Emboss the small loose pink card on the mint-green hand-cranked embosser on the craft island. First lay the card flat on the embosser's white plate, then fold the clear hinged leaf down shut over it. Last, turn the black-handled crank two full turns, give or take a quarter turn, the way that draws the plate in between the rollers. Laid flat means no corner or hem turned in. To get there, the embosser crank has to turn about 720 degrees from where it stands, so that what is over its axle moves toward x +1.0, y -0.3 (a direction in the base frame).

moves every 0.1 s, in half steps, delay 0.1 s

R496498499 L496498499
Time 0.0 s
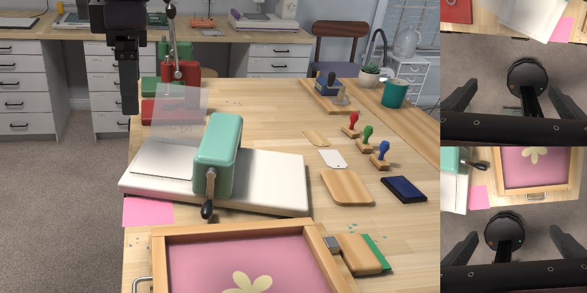C530 R473556377500600500517500402110e413478330 L432549465500600500518500402110e362470495

hold
L497500501
L500504506499500497500
L500506513497500497500
L500510519495500496500
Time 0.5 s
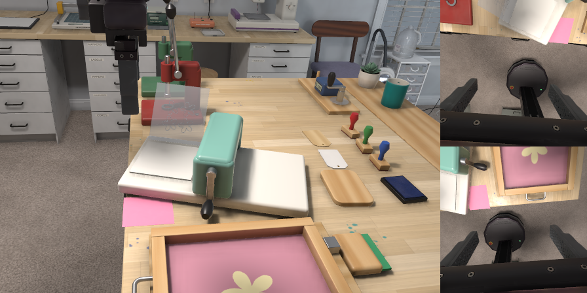C530 R473556377500600500517500402110e413478330 L432549466501600499518499402110e362470496

L500512523494500494500e487510519
L502516526493500491500e484512522
R496500499 L501518528491500490500e482518528
L500522530491498490500e479524531
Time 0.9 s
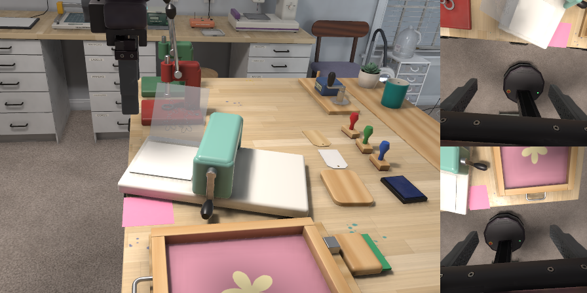C530 R473556377500600500517500402110e413477330 L433553472506600494517493402110e358473501

L500528530489498490500e476528532
L500532530487500487500e473532535
L499536527486500485500e468538538
L499540523482498483500e465544539
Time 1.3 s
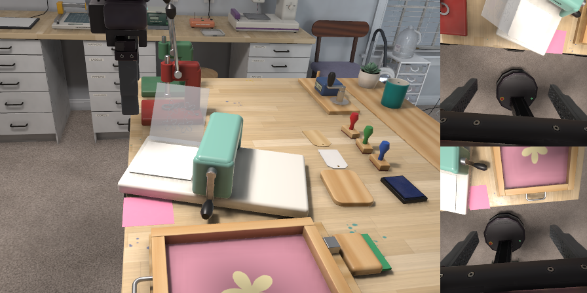C530 R473556377500600500517500402110e413478330 L434560479515598485517482403110e351479509

L497544516481496483500e464550538
L497546508479496482500e464556536
L499548497477496480500e463562534
L500546487476496477500e462568531
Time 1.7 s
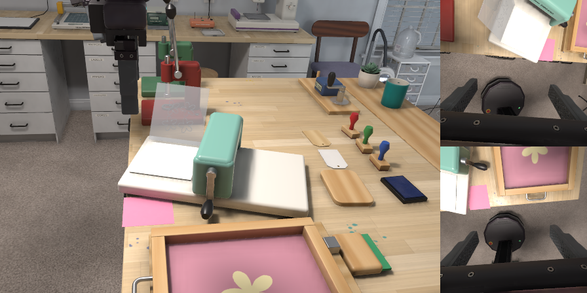C530 R473556377500600500517500402110e413478330 L434570482528591470516465408110e342491518

L502544477474494476500e461572527
L505542468474492476500e467582522
L509536463473490474500e464588517
L515528463471488473500
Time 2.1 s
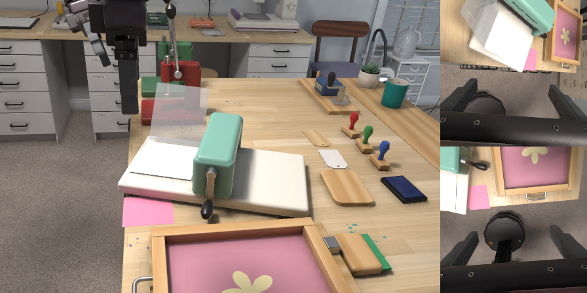C530 R473556377500600500517500402110e413478330 L435579478543579457512448416110e332508524

L521520465472486471500
L525520471474480472500e474596495
L530518481477476475500e474594489
L533516490479474476500e479598480
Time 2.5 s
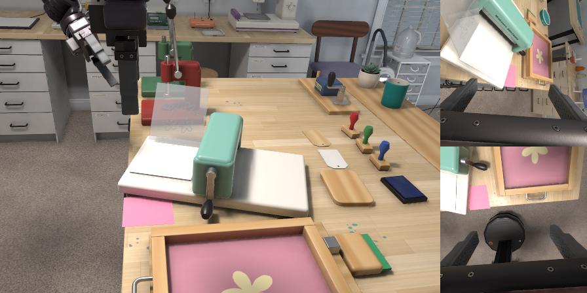C530 R473556377500600500517500402110e413478330 L442586470565555448508427432110e324530525

L533520497480472478500e480602472
L530526498481470483500e483604463
L529530495482468485500e488602454
L529532491482468490500e493598447
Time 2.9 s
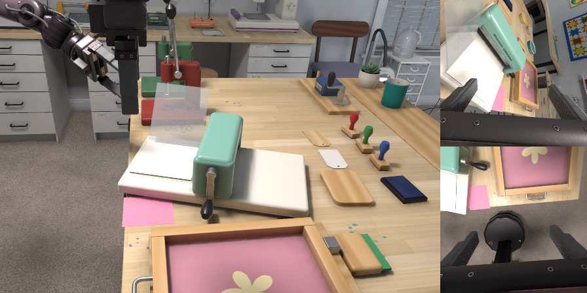C530 R473556377500600500517500402110e413478330 L450591470583537458510416446110e319551519

L524536485481468493500e497594442
L522536478482470496500e501588435
L519538470484472499500e505580430
L515536463482474502500e508572427
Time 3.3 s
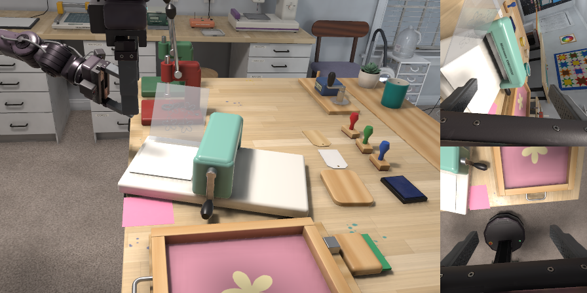C530 R473556377500600500517500402110e413478331 L455598467592529472516410460110e318571506

L513536456482476504500e511566425
L513532450484478505500e513560424
L511530444485482507500e514552422
L508526441484484509500e516544423
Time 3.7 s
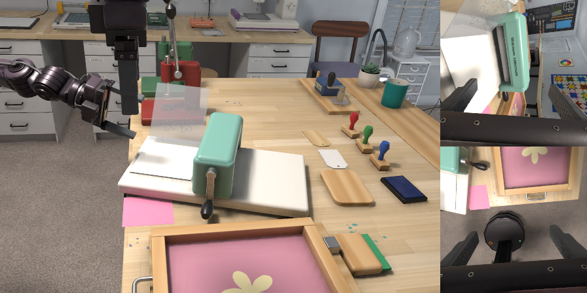C530 R473556377500600500517500402110e413478331 L459608456595529487526406478110e319586490

L504524438483486511500e517538426
L503520436485490512500e518532428
L503516436487492513500e520526431
L503512437488492511500e520520435
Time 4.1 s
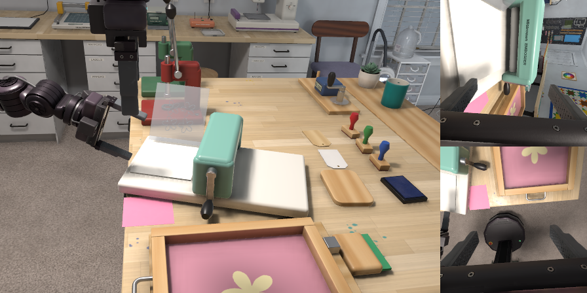C530 R473556377500600500517500402110e413478331 L461613443593536492535407492110e322594473

L503510437488494511500e519514439
L501508441488496511500e517510445
L499504447489498509500e515508450
L498500451491500507500e515506457
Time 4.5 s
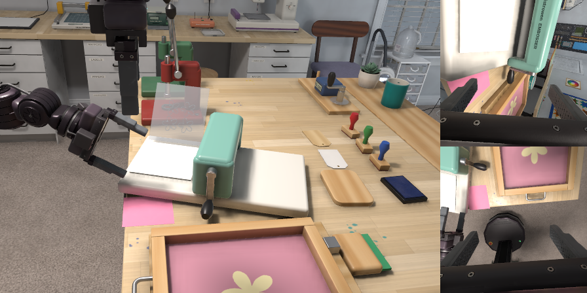C530 R473556377500600500517500402110e413478331 L462615429590543492543410502110e325598460

L498498457493498508500e515504463
L498498463494500506500e513502469
L497498472494500504500
L496498480497500503500
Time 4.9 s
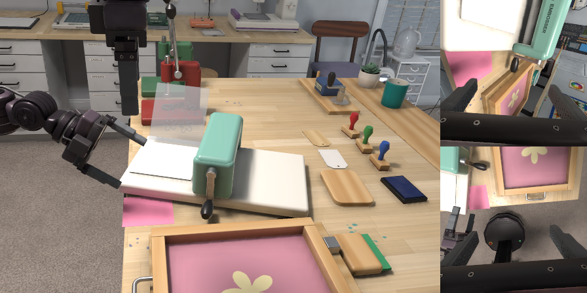C530 R473556377500600500517500402110e413478331 L462615420588547490548413507110e327598452

L496498486497500503500
L498498493
L498498499500500500500
hold
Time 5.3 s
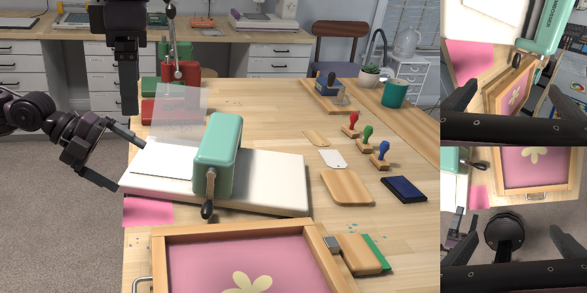C530 R473556377500600500517500402110e413478331 L462615417587549489550414509110e328598449

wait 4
L496498501
hold
hold
hold
